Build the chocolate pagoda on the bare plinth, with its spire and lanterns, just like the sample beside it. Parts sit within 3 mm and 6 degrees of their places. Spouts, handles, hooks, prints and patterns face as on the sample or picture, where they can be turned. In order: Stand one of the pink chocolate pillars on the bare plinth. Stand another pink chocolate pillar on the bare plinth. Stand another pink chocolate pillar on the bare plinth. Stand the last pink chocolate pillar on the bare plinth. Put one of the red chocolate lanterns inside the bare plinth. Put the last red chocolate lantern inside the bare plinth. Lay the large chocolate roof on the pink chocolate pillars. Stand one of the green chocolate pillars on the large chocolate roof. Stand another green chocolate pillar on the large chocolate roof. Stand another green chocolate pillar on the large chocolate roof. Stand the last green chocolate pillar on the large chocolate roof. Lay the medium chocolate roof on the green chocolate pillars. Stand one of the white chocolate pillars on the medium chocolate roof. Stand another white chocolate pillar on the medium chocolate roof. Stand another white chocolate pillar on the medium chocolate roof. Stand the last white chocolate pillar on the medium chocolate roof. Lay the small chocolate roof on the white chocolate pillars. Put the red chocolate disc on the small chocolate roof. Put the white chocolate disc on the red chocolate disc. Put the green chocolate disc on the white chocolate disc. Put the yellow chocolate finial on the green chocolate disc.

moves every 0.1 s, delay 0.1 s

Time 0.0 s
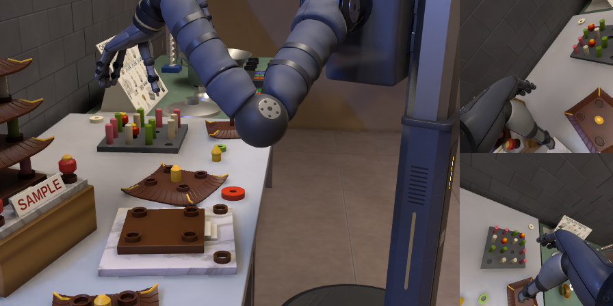C520 R479554645500600500414500551096t515488623i521606624m504606625r487607622l472604602e543516700 L453574555500600500586500449096t515512623i521394624m504394625r487393622l472396602e517578502

hold
B504500506
B515500521
B528501539
R496502500 L497502500 B534502549
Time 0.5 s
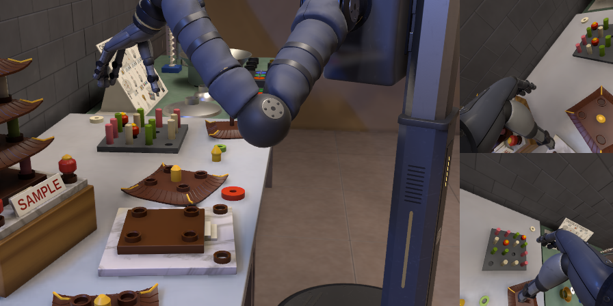C520 R475554642499600500412499548096t515488623i521606624m504606625r487607622l472604602e539516700 L452573551499600500588501452096t515512623i521394624m504394625r487393622l472396602e517578502

L496503499 B532501545
B523501530
hold
R506497501 L505496502
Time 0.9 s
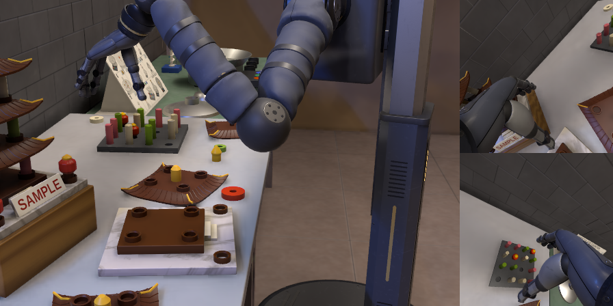C520 R458555633501600500407501537096t515488623i521606624m504606625r487607622l472604602e516516698 L446575540501600500593500463096t515512623i521394624m504394625r487393622l472396602e519579498

hold
hold
hold
hold
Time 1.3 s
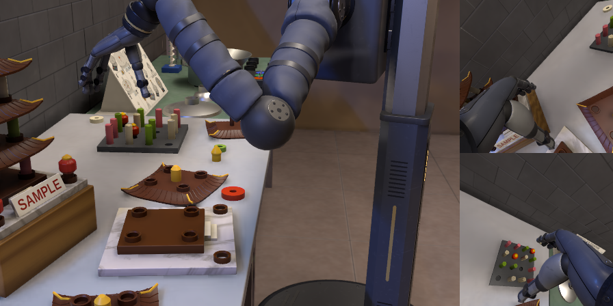C520 R460554633500600500407500538096t515488623i521606624m504606625r487607622l472604602e515516698 L448574541500600500593500462096t515512623i521394624m504394625r487393622l472396602e519578498

hold
hold
hold
Li499500500m500510500r500504501
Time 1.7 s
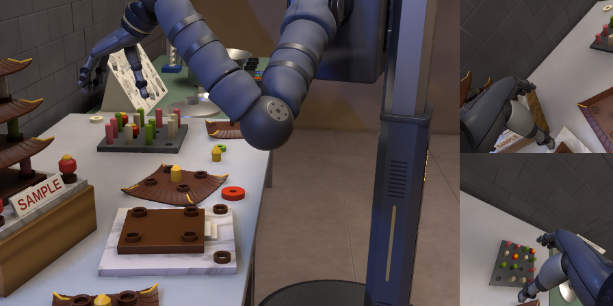C520 R460554633500600500407500538096t515488623i521606624m504606625r487607622l472604602e515516698 L448574541500600500593500462096t515512623i521394624m504394625r487393622l472396602e519578498

Li497500500m500534493r500524499l501512505
Li495500500m501555471r501558481l505543504
Li495500500m502549457r502559455l507563480
Lm502527462r502538451l505550456
